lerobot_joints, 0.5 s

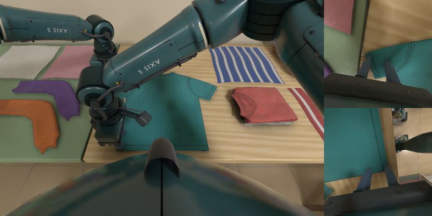R joints 107 -12 -113 96 -75 63 11, 308 119 20, 0 0 -100, -100 -1 0, 34. L joints 102 29 -120 81 -75 70 -133, 534 176 19, -1 2 -100, 1 -100 -2, 36. Torso joints 304. Base. Head 0 52. Camera 104 0 425, 62 0 -79, 0 -100 0
{"right_j1.pos": 106.9, "right_j2.pos": -11.6, "right_j3.pos": -112.8, "right_j4.pos": 96.4, "right_j5.pos": -74.7, "right_j6.pos": 63.2, "right_j7.pos": 10.5, "right_grip.pos": 31, "left_j1.pos": 102.3, "left_j2.pos": 28.7, "left_j3.pos": -119.6, "left_j4.pos": 80.6, "left_j5.pos": -74.9, "left_j6.pos": 70.0, "left_j7.pos": -133.3, "left_grip.pos": 33, "t1.pos": 304.3, "forward.pos": 0.0, "left.pos": 0.0, "turn_left.pos": 0.0, "pan.pos": -0.1, "tilt.pos": 51.9}

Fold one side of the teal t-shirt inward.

{"right_j1.pos": 106.2, "right_j2.pos": -12.0, "right_j3.pos": -113.5, "right_j4.pos": 96.0, "right_j5.pos": -75.3, "right_j6.pos": 62.7, "right_j7.pos": 10.6, "right_grip.pos": 31, "left_j1.pos": 101.4, "left_j2.pos": 28.6, "left_j3.pos": -119.8, "left_j4.pos": 80.2, "left_j5.pos": -75.4, "left_j6.pos": 69.3, "left_j7.pos": -133.3, "left_grip.pos": 32, "t1.pos": 304.2, "forward.pos": -0.2, "left.pos": -0.2, "turn_left.pos": 0.0, "pan.pos": 0.0, "tilt.pos": 51.9}
